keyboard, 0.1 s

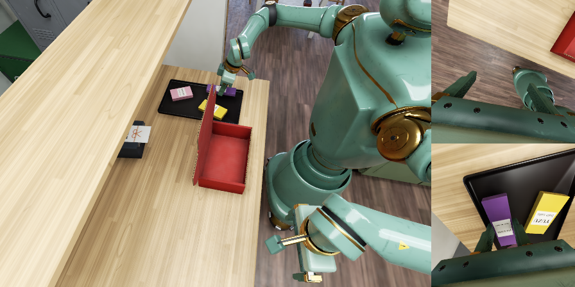R 51 686 706, -25 97 4, -16 0 -99, 38. L 197 539 71, 0 100 0, 3 0 100, 110. Base. Camera 731, 3 85 53, 100 -4 0

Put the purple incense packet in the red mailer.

R> d3 r7 s4 q4 x38
